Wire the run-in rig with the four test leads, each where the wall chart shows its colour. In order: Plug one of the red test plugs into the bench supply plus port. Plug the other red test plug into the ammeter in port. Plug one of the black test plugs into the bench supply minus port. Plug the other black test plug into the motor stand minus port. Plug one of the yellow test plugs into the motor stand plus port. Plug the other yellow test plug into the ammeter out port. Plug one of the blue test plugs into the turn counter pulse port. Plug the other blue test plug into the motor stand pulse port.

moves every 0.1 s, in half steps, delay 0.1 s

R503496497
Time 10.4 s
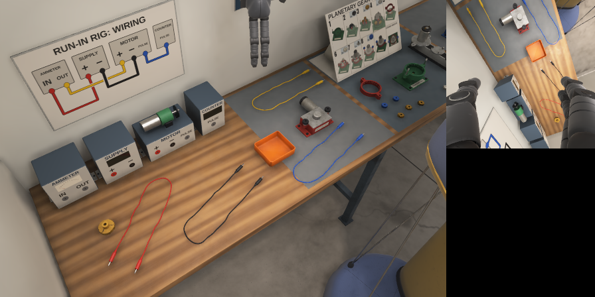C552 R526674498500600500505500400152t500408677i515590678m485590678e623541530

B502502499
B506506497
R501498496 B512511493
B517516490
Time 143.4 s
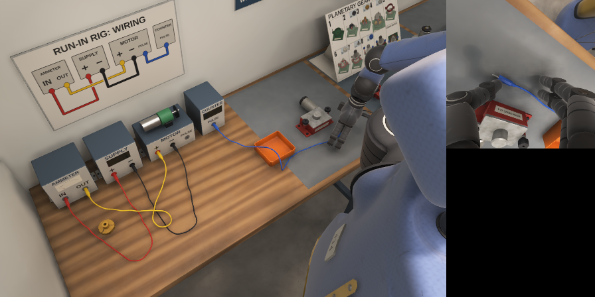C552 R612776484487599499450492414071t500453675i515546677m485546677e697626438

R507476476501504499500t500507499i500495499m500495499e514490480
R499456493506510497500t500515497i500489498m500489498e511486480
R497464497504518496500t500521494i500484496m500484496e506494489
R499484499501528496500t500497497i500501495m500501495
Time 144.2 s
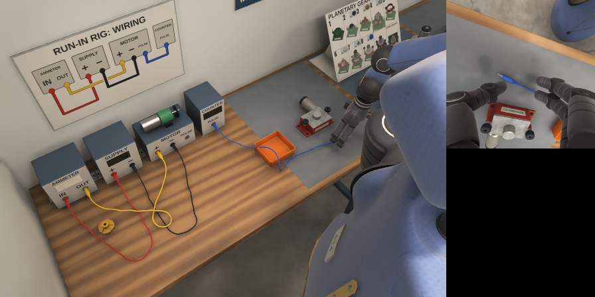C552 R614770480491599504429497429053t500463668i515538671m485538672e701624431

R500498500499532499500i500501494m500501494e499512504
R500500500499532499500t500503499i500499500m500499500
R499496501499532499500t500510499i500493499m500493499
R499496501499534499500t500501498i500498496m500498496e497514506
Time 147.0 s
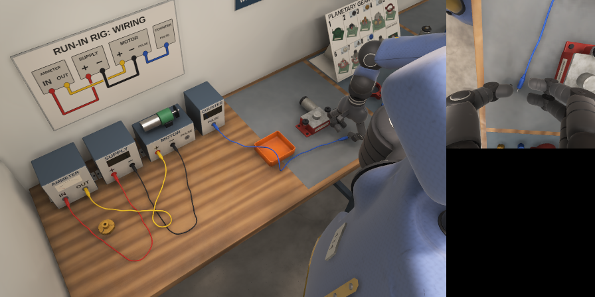C552 R616769483503600505443497582023t500476657i515522659m485522659e699635435

R500498503499532499500t500499501i500501501m500501501e497512508
R499500501499530501500
R497504500503530503500t500500501i500499500m500499500
R499508499504526501500t500500501i500501500m500501500
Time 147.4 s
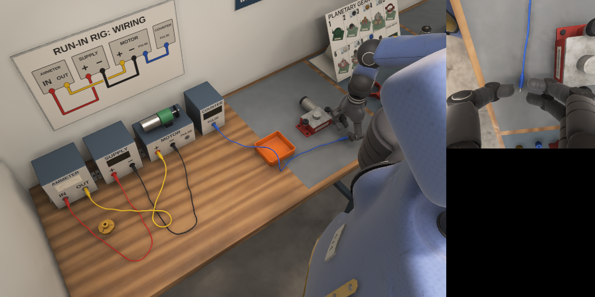C552 R616769484504600504465498594022t500477658i515522660m485522660e699637435

R499504499504514501500i500499500m500499500
R499500499503506500500
hold
hold
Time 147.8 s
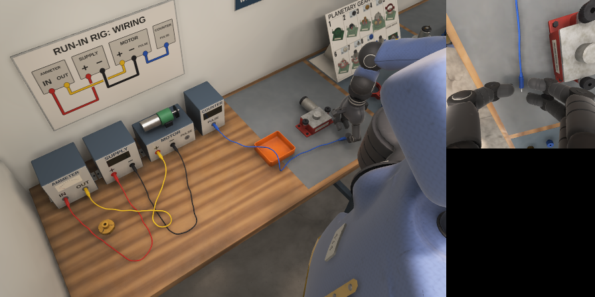C552 R616771484504600506477495597021t500477659i515521660m485521660e700638434

hold
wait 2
R496510499497490500500e494510508
R494522500494482497500e487514521
R496526501494480497500
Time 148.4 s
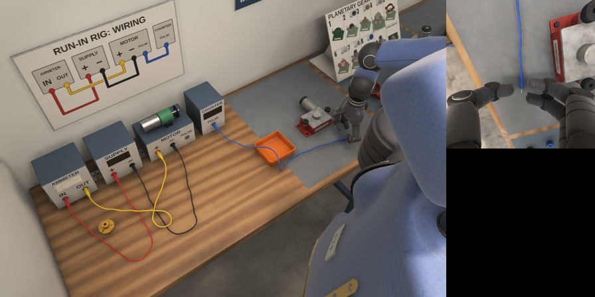C552 R616772484503600506474495597021t500477659i515521660m485521660e700639434

R494528503494480497500
R496536499496484499500
R497540500499490499500
R499526499500496500500e491520508
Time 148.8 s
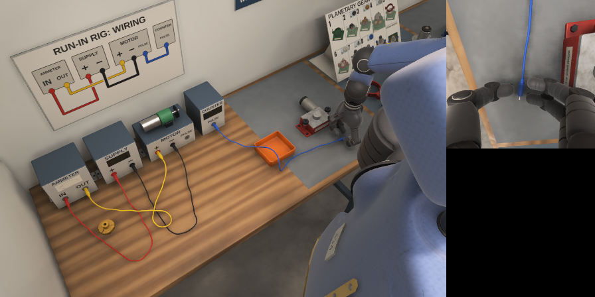C552 R616779484505600502461500592021t500477659i515521660m485521660e696640440

Re500510500
hold
Rt500504500i500496501m500496501
Rt500505500
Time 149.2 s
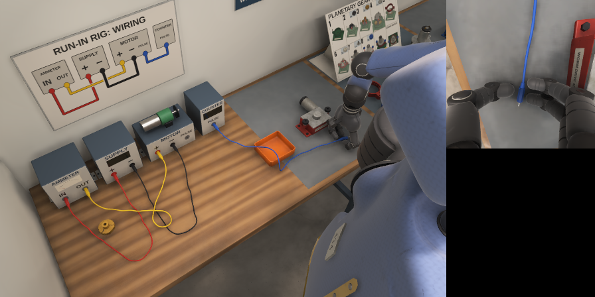C552 R616783484505600502459500591021t500477659i515521660m485521660e695642440

Ri500495500m500495500
Rt500504500i500495500m500494500
Rt500503500i500495500m500494500
Rt500504500i500495500m500495500
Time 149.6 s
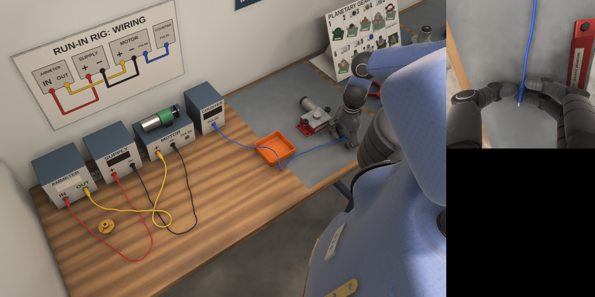C552 R616783485505600502459500591011t500482659i515515660m485515660e695642440

Rt500504500i500495500m500494500
Rt500502498i500497498m500497498
Rt500510494i500491495m500491495
Rt500516489i500486491m500486491
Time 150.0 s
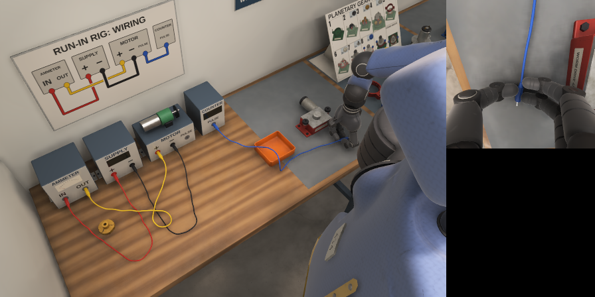C552 R616782485505600502459500591005t500484660i515512661m485511661e695642440

Rt500518489i500485492m500485491
Rt500516489i500486492
Rt500517489
Ri500486492m500485491
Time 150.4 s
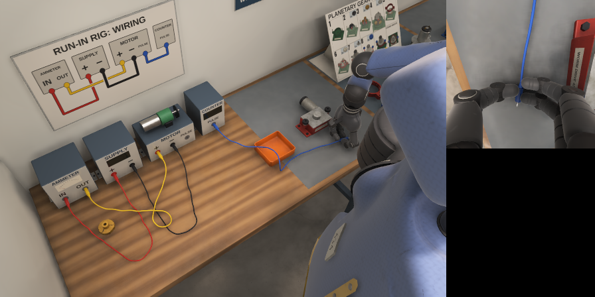C552 R616783485505600502459500591002t500486658i515510660m485511660e695642440

hold
R499494499
R499474499
R497450497e506488492
R493422493500498500500e513478485
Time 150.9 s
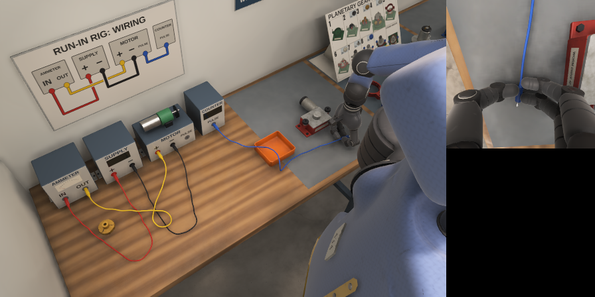C552 R616779485505600502460500591002t500486659i515510660m485511660e696641440

R485402490500494500500e511466489
R465400476500486500500e501464501
R441410460500478500500e487472518
R420440444499468499500e470486541
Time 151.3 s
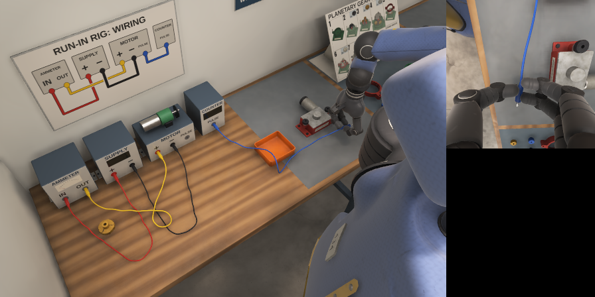C552 R610759481504600503453499588002t500486659i515510660m485511660e698634436

R406468436499462499500e454500562
R397484433499460499500e439506574
R394490433497458500500e430510580
R396492434499460501500e422510586
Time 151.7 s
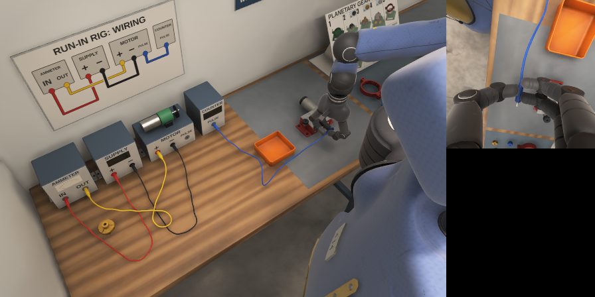C552 R590753468504600504430500571002t500486659i515510660m485511660e689632448

R394492436499460501500e407506591
R394494438499460499500e393514594
R393494443500460500500e383514590
R396496445499460501500e379508580
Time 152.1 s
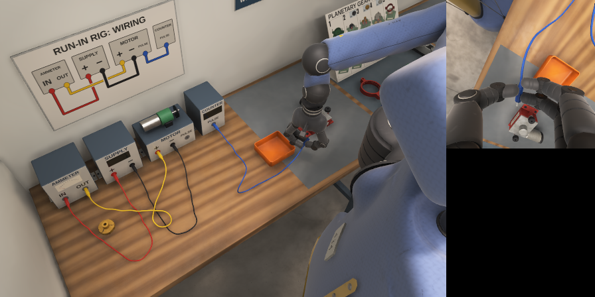C552 R567751455502600505412500547002t500486659i515510660m485511660e668634468

R401498448497462500500
R403494450500464500500
R401496451500462500500
R398498460499460501500
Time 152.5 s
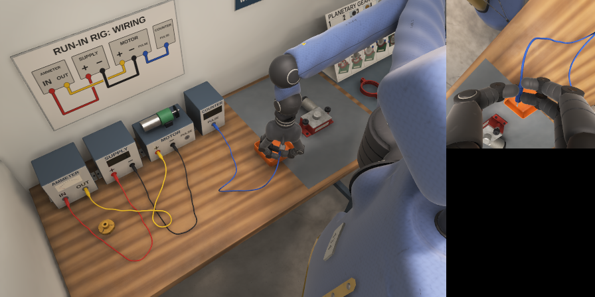C552 R544751444501600505402500519002t500486659i515510660m485511660e637636486

R390500471499458501500
R386504486500456500500
R384508505500454500500e391502520
R388510526500456503500e419496509
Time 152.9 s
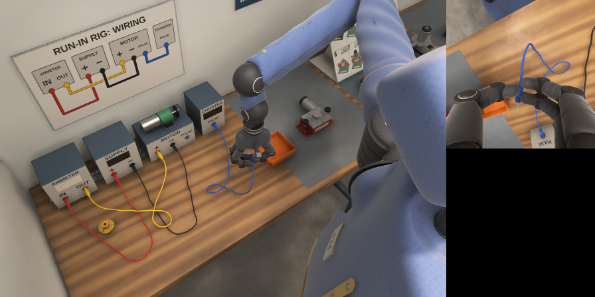C552 R519753440500600504401501486002t500486659i515510659m485511660e605638496

R395510542500458503500e434494504
R396512552500458503500
R401514559501458501500
R408522560501464501500
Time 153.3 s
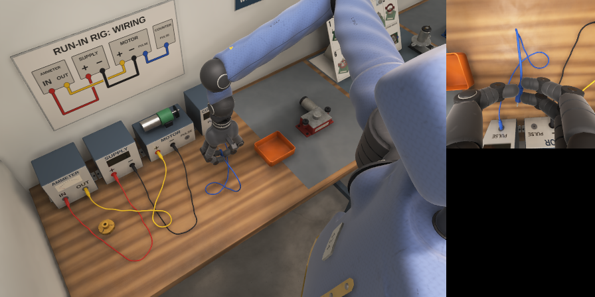C552 R495756450499600503411500455002t500486659i515510659m485511660e586637497

R419530557501472501500
R437540553503482503500
R456550549501490504500e476510498
R469554548
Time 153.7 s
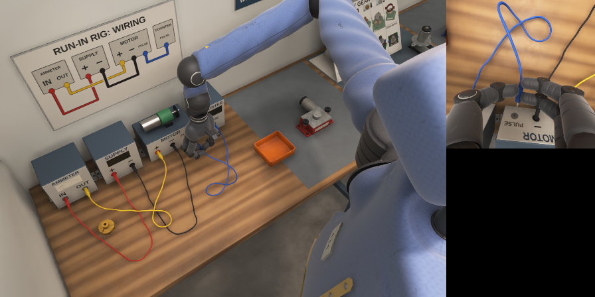C552 R478764462498600503421501439002t500486659i515510659m485511660e574639497

R474548545
R477534539
R477516537
R487504524
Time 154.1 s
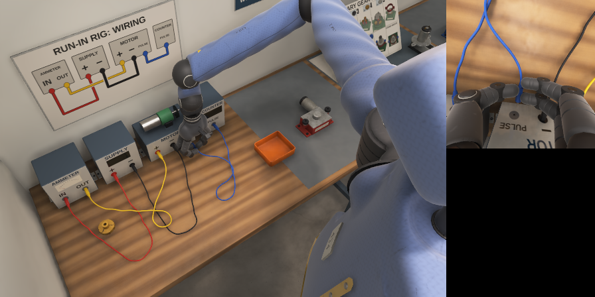C552 R472774472498600503422500438002t500486659i515510659m485511660e568642497

R497500508
hold
R503496497
hold
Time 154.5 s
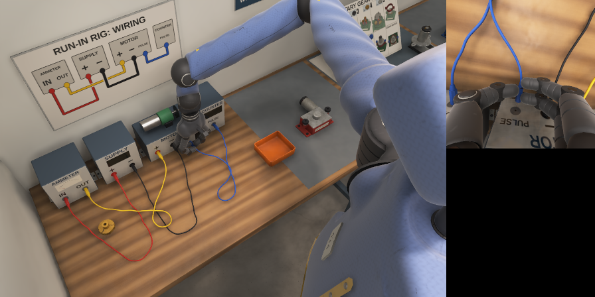C552 R471774474497600503422500438002t500486659i515510659m485511660e568642497

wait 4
R504496499
R506496497
hold
hold
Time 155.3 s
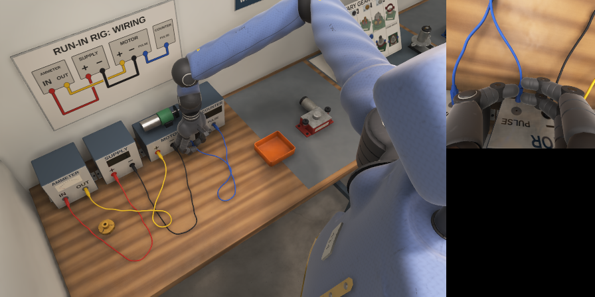C552 R471774475497600503422500438002t500486659i515510659m485511660e568642497

hold
R500496500499500499500
R497492503496502496500
R496492504494502494500
